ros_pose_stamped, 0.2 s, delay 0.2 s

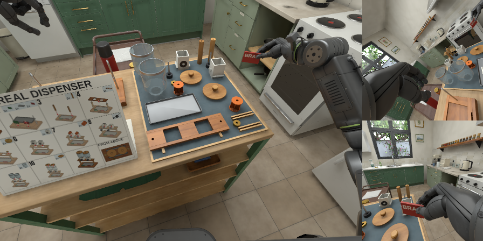R 666 -302 235, 37 61 -70, 91 -38 15, 0, tips 13 34 104, 21 45 105, 5 45 105, -9 36 47, -18 35 43. L 572 330 383, 36 -11 -93, -79 50 -36, 16, tips 13 -25 105, 20 -53 105, 5 -54 106, -8 -34 55, -18 -33 50. Base. Head -2 52. Camera 129 -2 561, 61 -2 -79, -4 -100 0
right_pose: {position: {x: 0.6660, y: -0.3020, z: 0.2350}, orientation: {x: -0.750, y: -0.536, z: -0.357, w: 0.152}}
right_gripper: {position: 0.0000}
right_thumb: {thumb_x: 0.0131, thumb_y: 0.0336, thumb_z: 0.1038}
right_index: {index_x: 0.0206, index_y: 0.0448, index_z: 0.1053}
right_middle: {middle_x: 0.0054, middle_y: 0.0446, middle_z: 0.1047}
right_ring: {ring_x: -0.0088, ring_y: 0.0357, ring_z: 0.0469}
right_little: {little_x: -0.0184, little_y: 0.0349, little_z: 0.0427}
left_pose: {position: {x: 0.5721, y: 0.3300, z: 0.3825}, orientation: {x: -0.483, y: 0.855, z: -0.138, w: 0.131}}
left_gripper: {position: 0.0162}
left_thumb: {thumb_x: 0.0129, thumb_y: -0.0247, thumb_z: 0.1046}
left_index: {index_x: 0.0197, index_y: -0.0532, index_z: 0.1053}
left_middle: {middle_x: 0.0053, middle_y: -0.0538, middle_z: 0.1056}
left_ring: {ring_x: -0.0079, ring_y: -0.0340, ring_z: 0.0553}
left_little: {little_x: -0.0177, little_y: -0.0330, little_z: 0.0501}
base: {forward: 0.0000, left: 0.0000, turn_left: 0.000}
head: {pan: -0.035, tilt: 0.911}

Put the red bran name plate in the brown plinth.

right_pose: {position: {x: 0.6662, y: -0.3009, z: 0.2351}, orientation: {x: -0.750, y: -0.536, z: -0.357, w: 0.152}}
right_thumb: {thumb_x: 0.0190, thumb_y: 0.0712, thumb_z: 0.0784}
right_index: {index_x: 0.0143, index_y: 0.0242, index_z: 0.0935}
right_middle: {middle_x: 0.0034, middle_y: 0.0266, middle_z: 0.0929}
right_ring: {ring_x: -0.0090, ring_y: 0.0359, ring_z: 0.0466}
right_little: {little_x: -0.0179, little_y: 0.0341, little_z: 0.0434}
left_pose: {position: {x: 0.5723, y: 0.3311, z: 0.3822}, orientation: {x: -0.483, y: 0.855, z: -0.138, w: 0.131}}
left_gripper: {position: 0.0167}
left_thumb: {thumb_x: 0.0129, thumb_y: -0.0245, thumb_z: 0.1046}
left_index: {index_x: 0.0202, index_y: -0.0529, index_z: 0.1053}
left_middle: {middle_x: 0.0052, middle_y: -0.0535, middle_z: 0.1055}
left_ring: {ring_x: -0.0079, ring_y: -0.0340, ring_z: 0.0554}
left_little: {little_x: -0.0175, little_y: -0.0331, little_z: 0.0502}
base: {forward: -0.0019, left: -0.0093, turn_left: 0.032}
